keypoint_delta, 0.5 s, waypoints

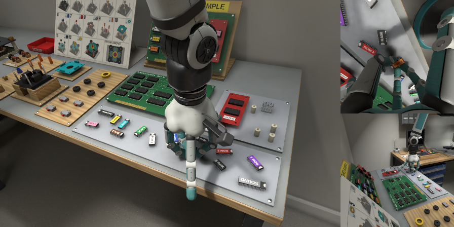R 18 391 336, 0 100 0, -93 0 37, 14, tips 0 -17 147, 112 -37 130, 9 12 147, -8 12 147, -112 -36 129. Camera 406, -5 64 77, 100 7 0

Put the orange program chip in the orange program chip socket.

R499478502485499505512499495t500510495i488504510m497495496r503494496l512504510
